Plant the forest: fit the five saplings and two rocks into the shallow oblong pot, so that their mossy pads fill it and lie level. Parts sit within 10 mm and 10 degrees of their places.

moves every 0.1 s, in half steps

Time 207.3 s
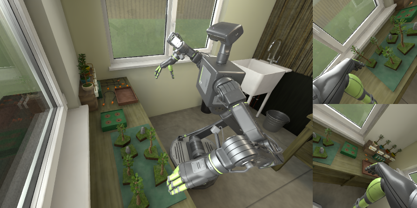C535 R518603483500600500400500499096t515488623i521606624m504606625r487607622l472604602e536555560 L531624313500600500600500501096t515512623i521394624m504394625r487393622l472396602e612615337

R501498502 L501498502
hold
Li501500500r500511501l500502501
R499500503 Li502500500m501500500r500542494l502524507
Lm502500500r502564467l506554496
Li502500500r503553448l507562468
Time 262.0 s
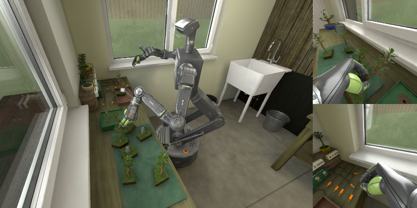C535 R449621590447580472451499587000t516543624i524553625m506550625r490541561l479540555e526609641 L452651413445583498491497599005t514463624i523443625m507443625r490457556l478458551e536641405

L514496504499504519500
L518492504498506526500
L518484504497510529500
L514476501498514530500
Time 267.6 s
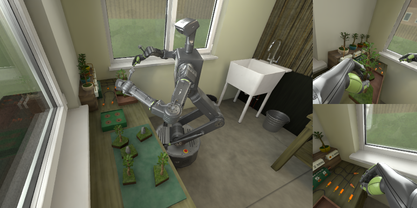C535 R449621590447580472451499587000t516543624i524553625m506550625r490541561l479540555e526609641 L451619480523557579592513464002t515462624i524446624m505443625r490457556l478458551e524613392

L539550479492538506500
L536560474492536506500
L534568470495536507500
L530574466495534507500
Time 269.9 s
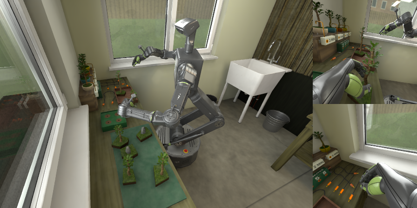C535 R449621590447580472451499587000t516543624i524553625m506550625r490541561l479540555e526609641 L463654468548565559567516428027t515474624i524432625m506432625r490459561l478460556e525626398

Lr500500504l500500503
Lr500500502l500500502
L500498500m501500500r500500502
L499496498r500500502
L494494492r500500502l501500501
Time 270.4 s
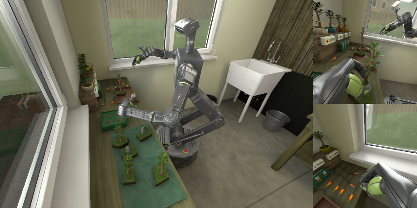C535 R449621590447580472451499587000t516543624i524553625m506550625r490541561l479540555e526609641 L463653468548565559567516428027t515474624i524433625m506432625r490459564l478460558e525626398

L485492485
L481488481r500501501
L477486478l500501501
L480482479
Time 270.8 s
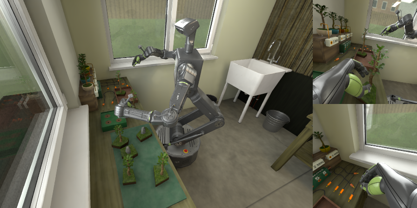C535 R449621590447580472451499587000t516543624i524553625m506550625r490541561l479540555e526609641 L458651464548565559567517428027t515474624i524433625m507432625r490460566l479461559e522626399

L484480483
hold
L499494498
hold
hold
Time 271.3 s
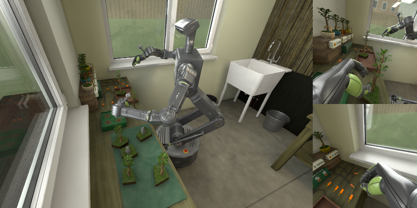C535 R449621590447580472451499587000t516543624i524553625m506550625r490541561l479540555e526609641 L456649462548565559567516428027t515474624i524433625m507432625r490460566l478461560e520625400

hold
hold
L503498501
L504498500
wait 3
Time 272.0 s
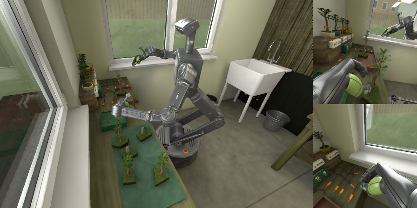C535 R449621590447580472451499587000t516543624i524553625m506550625r490541561l479540555e526609641 L456649462548565559567517428027t515474624i524433625m507432625r490460566l478461560e521625399

L498490496498494501500
L494482489496488500500
L492476481496482500500
L491476475494476501500
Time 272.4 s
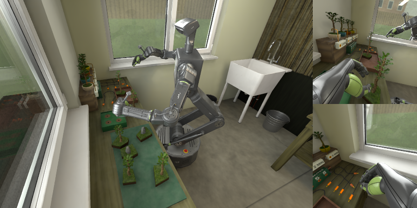C535 R449621590447580472451499587000t516543624i524553625m506550625r490541561l479540555e526609641 L455646459542566562574515434027t515474624i524433625m507432625r490460566l478461560e523623397

L496482471492470502500
L505490470491468500500
L513498477491468500500e554446462
L517502482491466500500e554430462
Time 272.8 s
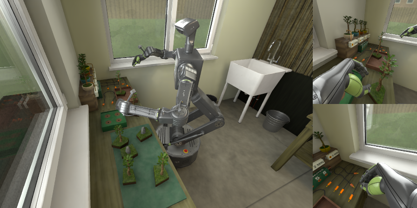C535 R449621590447580472451499587000t516543624i524553625m506550625r490541561l479540555e526609641 L455645454526571565588511453027t515474624i524433625m507432625r490460566l478461560e533614389

L522504486491466500500
L522504490492466498500
L523506497492468498500
L522506499492468498500
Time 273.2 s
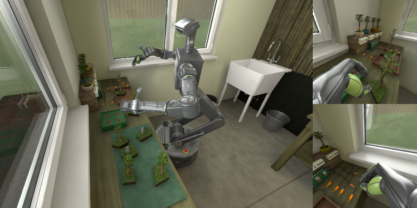C535 R449621590447580472451499587000t516543624i524553625m506550625r490541561l479540555e526609641 L459647452511575566597506476027t515474624i524433625m507432625r490460566l478461560e542594384

L522508502492466498500
L522508504492466498500
L523508508492466498500
L519508515494470497500
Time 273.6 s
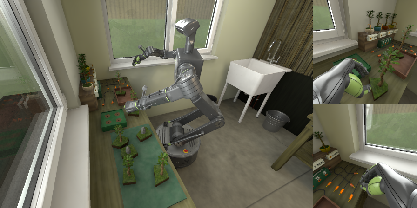C535 R449621590447580472451499587000t516543624i524553625m506550625r490541561l479540555e526609641 L464649453497578562600503501027t515474624i524433625m507432625r490460566l478461560e538569386

L517510523495474496500
L511514521494476497500
L508512514495480498500
L505508509497488499500
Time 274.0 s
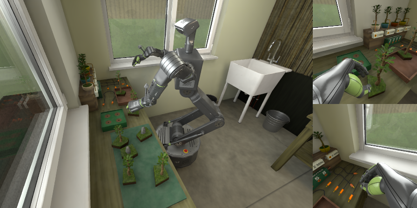C535 R449621590447580472451499587000t516543624i524553625m506550625r490541561l479540555e526609641 L466653457490581558598500517027t515474624i524433625m507432625r490460566l478461560e520552399

L502504504500494500500
hold
hold
hold
hold
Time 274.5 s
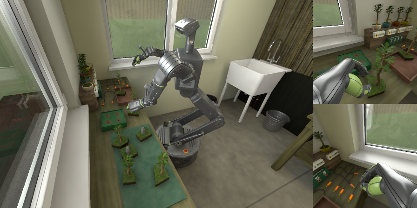C535 R449621590447580472451499587000t516543624i524553625m506550625r490541561l479540555e526609641 L466653457489581558598500519027t515474624i524433625m507432625r490460566l478461560e518552401

L502504508
L501510520500498500500
L500514530
L498518535500498500500
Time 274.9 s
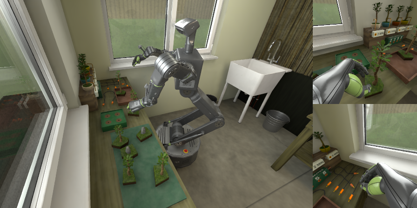C535 R449621590447580472451499587000t516543624i524553625m506550625r490541561l479540555e526609641 L466655461489581558598500520027t515474624i524433625m507432625r490460566l478461560e512554403

L498518535
L497514533
L498510526
L499508519
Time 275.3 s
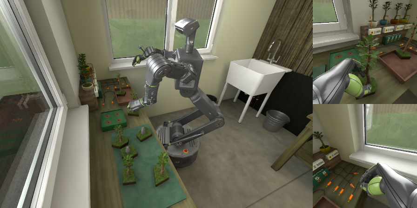C535 R449621590447580472451499587000t516543624i524553625m506550625r490541561l479540555e526609641 L465659468488581558598499521027t515474624i524433625m507432625r490460566l478461560e504557408

L498502510
hold
hold
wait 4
L501498497
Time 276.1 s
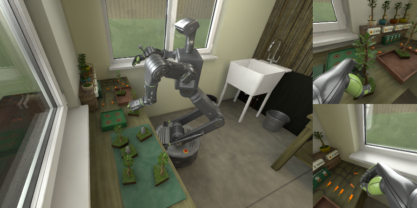C535 R449621590447580472451499587000t516543624i524553625m506550625r490541561l479540555e526609641 L465659469488581558598500521027t515474624i524433625m507432625r490460566l478461560e502557409

hold
hold
hold
Lt500495500i500505500m500505500
hold
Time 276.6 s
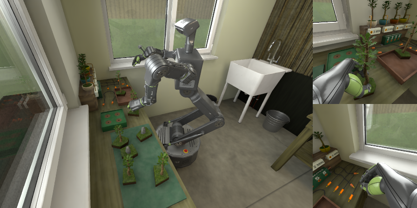C535 R449621590447580472451499587000t516543624i524553625m506550625r490541561l479540555e526609641 L465659469488581558598500521023t515472624i524435626m507434626r490460566l478461560e503557408

Li500506500m500505500
Lt500496500i500506500m500506500
Lt500496500i500506500m500505500
Lt500496500i500506500m500506500
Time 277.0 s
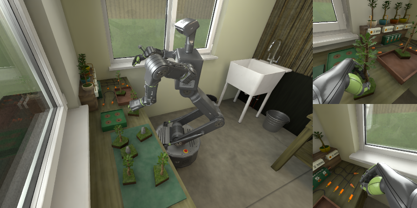C535 R449621590447580472451499587000t516543624i524553625m506550625r490541561l479540555e526609641 L465659469488581558598500521011t515467624i524442626m507441626r490460566l478461560e503557408

Lt500496500i500503500m500506500
Lt500496500i500500499m500506500
Lt500499499i499503499m500501499
Lt501492497i499506498m499503497r500500499l501499499
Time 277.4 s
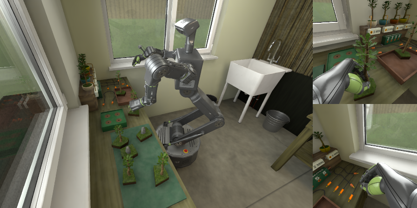C535 R449621590447580472451499587000t516543624i524553625m506550625r490541561l479540555e526609641 L465659469488581558598500521008t515466625i524443626m507444626r490460566l478461560e503557408

Lt501485494i498510497m499506496r500500497l501500497
Lt502481493i498510496m499508496
L500492500t501487496i499506498m500506498r500500497l501500497
L500484500r500500497l501499497
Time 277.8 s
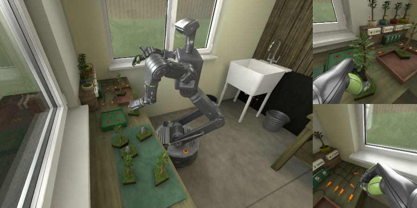C535 R449621590447580472451499587000t516543624i524553625m506550625r490541561l479540555e526609641 L464659469488581558598499521005t514465624i524445625m507444625r490460563l479461556e503557409

L503470501
L503456501i498506498m499506497r500500497l500500498
L503454501t502488496i498506498m499507496r500499497l500500498
L502464499t502487495m499509495l500500498
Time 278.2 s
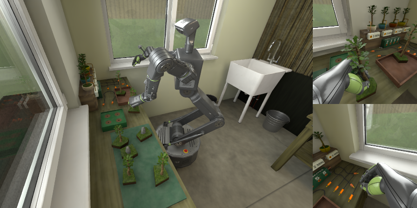C535 R449621590447580472451499587000t516543624i524553625m506550625r490541561l479540555e526609641 L465651469488581558598500521003t515463624i523446625m506444625r490460559l479460554e507550409

L502476499t503485494i499506497r500499497l500499498
Lt503484494i499507497m499510495
Lr500499498l500499499
Li498506498l500499499
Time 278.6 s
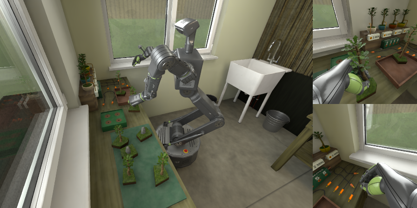C535 R449621590447580472451499587000t516543624i524553625m506550625r490541561l479540555e526609641 L465649469488581558598499520003t515463623i524447624m506444625r490459557l478459552e509547410

hold
L503494494500502500500r500499499l500499499
L509488484501508502500
L515480469499516503500
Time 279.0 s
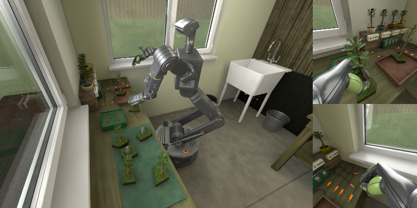C535 R449621590447580472451499587000t516543624i524553625m506550625r490541561l479540555e526609641 L466648466490581558599500516003t515463623i524447625m506444625r490458556l478458551e512547407

L520474457499522503500
L520472457499528503500
L518476461498530501500
L510480468498528501500
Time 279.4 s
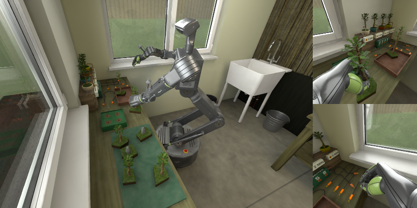C535 R449621590447580472451499587000t516543624i524553625m506550625r490541561l479540555e526609641 L470642458501581559600502496003t515463623i524447625m506444625r490458556l478458551e534553394

L501484477499528503500t501485495r499499500
L492490493499532503500
L483494507499536503500
L477496521500536504500
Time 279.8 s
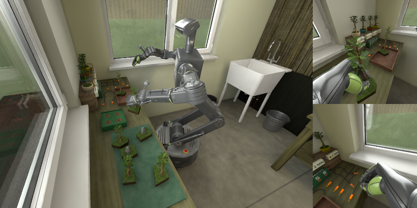C535 R449621590447580472451499587000t516543624i524553625m506550625r490541561l479540555e526609641 L468641457513581557596505471003t515463624i524447625m506444625r490457556l478458551e545576384

L470500534500532504500
L464506544497528504500
L457510559496524502500
L453508577496524502500
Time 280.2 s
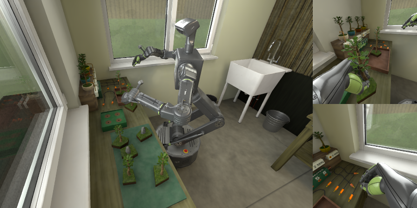C535 R449621590447580472451499587000t516543624i524553625m506550625r490541561l479540555e526609641 L460642467522582552587507452003t515463624i524447625m506444625r489457556l478458551e535610388

L453506591496522502500
L453502595494522501500
L455498594494520501500
L455496594495520503500
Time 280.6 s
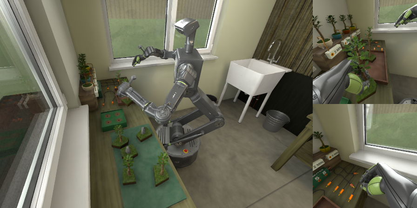C535 R449621590447580472451499587000t516543624i524553625m506550625r490541561l479540555e526609641 L449644487530585544578505438003t515463624i524447625m506444625r489457556l478458551e513625404

L453496591495522503500t501485494m500511494
L450496590495522503500
L449498588495524503500
L451502583496524505500
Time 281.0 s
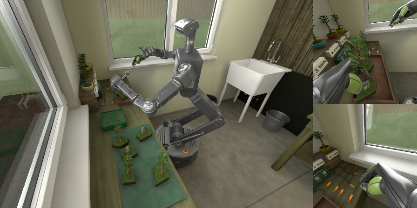C535 R449621590447580472451499587000t516543624i524553625m506550625r490541561l479540555e526609641 L438644506536587535565503424003t515463623i524447625m507444625r489457556l478458551e494627424

L451508574497524504500
L463512554497518504500
L478516532499512503500
L490514512
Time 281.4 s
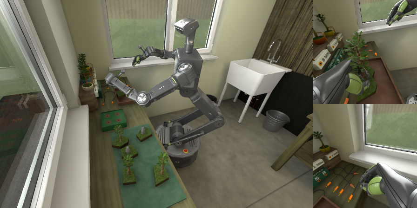C535 R449621590447580472451499587000t516543624i524553625m506550625r490541561l479540555e526609641 L431648516539588529555503417003t515463623i524447625m507444625r489457556l478458551e485624440

L497504504
L500498500501500502500
hold
hold
hold
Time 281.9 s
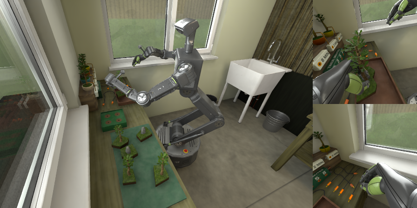C535 R449621590447580472451499587000t516543624i524553625m506550625r490541561l479540555e526609641 L430648517538588529555504417003t515463623i524447625m507444625r489457556l478458551e485624441

L501496497501502502500
L502496495501504502500
L502498495500506500500
L500498496500506500500
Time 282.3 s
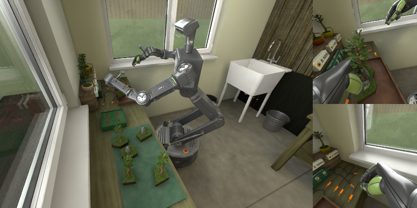C535 R449621590447580472451499587000t516543624i524553625m506550625r490541561l479540555e526609641 L430648516539588528552504415003t515463623i524447625m507444625r489457556l478458551e484624441

L501504497
L502510499
L500514500
L498514501
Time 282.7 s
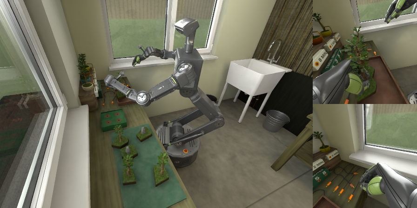C535 R449621590447580472451499587000t516543624i524553625m506550625r490541561l479540555e526609641 L430651516539588528552504414003t515463623i524447625m507444625r489457556l478458551e484624442

L496512502
L495512503
L495510503
L496510500
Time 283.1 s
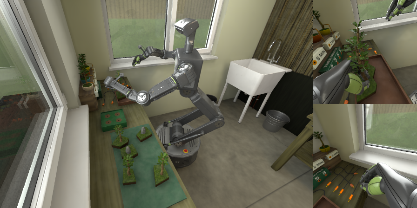C535 R449621590447580472451499587000t516543624i524553625m506550625r490541561l479540555e526609641 L429654517539588528552504414003t515463623i524447625m507444625r489457556l478458551e484625444

L497506499
hold
Lt500485495i499505499m499512494
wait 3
L501498497t499488496i499504498m498509495
Lt500496499i500501500m499503499
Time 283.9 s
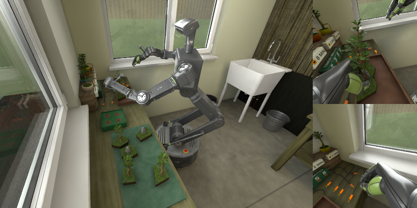C535 R449621590447580472451499587000t516543624i524553625m506550625r490541561l479540555e526609641 L428655517539588528552504414003t515464624i524447625m507444625r489457556l478458551e484625445

L498498496t500501500i500499500m500499500
L495496496t500503500i500497500m501497500
L491494491t500505500i500496500m501494500
L484490488t499512500i499486499m500488500r500502503l501502504
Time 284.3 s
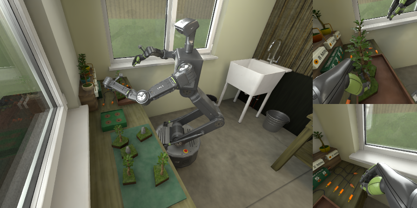C535 R449621590447580472451499587000t516543624i524553625m506550625r490541561l479540555e526609641 L426654516539588528552504415012t516468624i525442626m508440625r489457556l478458551e484624445

L475486484i499485499m499490500r500501503l500501503
L474480480t500505500i499489499m499494500r500502507l501502506
L472466474500494500500i500498500r500500504
L475452466498490501500t500498500m499500500r500500504l500500502
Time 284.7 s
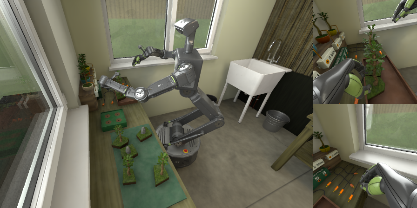C535 R449621590447580472451499587000t516543624i524553625m506550625r490541561l479540555e526609641 L420649512538588529554504416029t515475624i524430625m507432625r490459562l479461557e481619447

L490442447498486501500r500500502l500500502
L508438430500484500500r500500502e517488430
L525442419502484499500i500501500l501501503e529494414
L536446419502484499500r500500501
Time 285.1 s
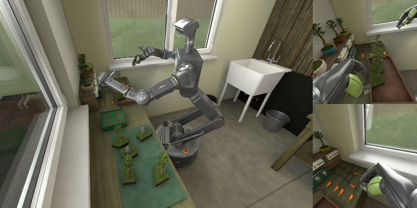C535 R449621590447580472451499587000t516543624i524553625m506550625r490541561l479540555e526609641 L422636497534588533563504423027t515474624i524432625m506432625r490459565l478461559e484616433

L545446424500484500500r500501501
L550444428500484500500
L554442431500484500500r500501501
L555440432500482500500
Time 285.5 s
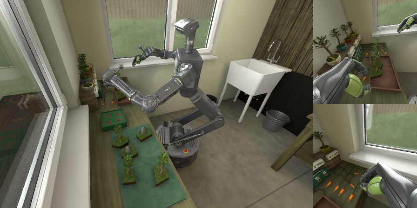C535 R449621590447580472451499587000t516543624i524553625m506550625r490541561l479540555e526609641 L433624481529589536573504432027t515474624i524433625m506432625r490460566l479461560e494616416

L553438433502482499500
L550438432501482497500
L548440429499484498500
L546442428500488500500
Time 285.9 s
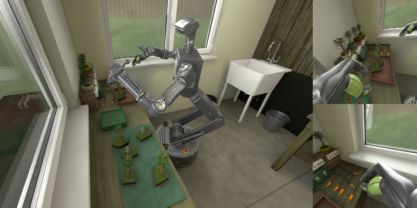C535 R449621590447580472451499587000t516543624i524553625m506550625r490541561l479540555e526609641 L444612466524588540581504442027t515474624i524433625m506432625r490460566l479461560e506610402

L541444433500492500500
L536450440500496500500
L526462455500498500500
L516476471
